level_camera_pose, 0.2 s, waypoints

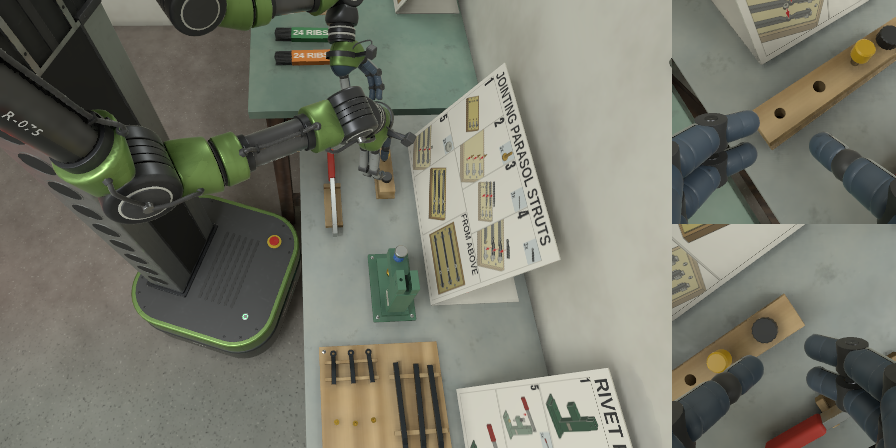R 125 807 522, 22 97 -7, -43 4 -90, 26, tips 0 -22 146, 12 21 147, -12 21 147. L 108 826 706, 50 78 -38, -61 0 -80, 32, tips 0 25 146, 12 -24 146, -12 -24 147. Base. Camera 927, 3 91 42, 100 -4 0
R531702380522597493457504410026t500500500i500500500m500500500 L527707426550578462439500420032t500500500i500500500m500500500 B500500500

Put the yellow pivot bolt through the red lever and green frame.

R535705391508600497445502416026t500499499 L527707427549579463440500420031
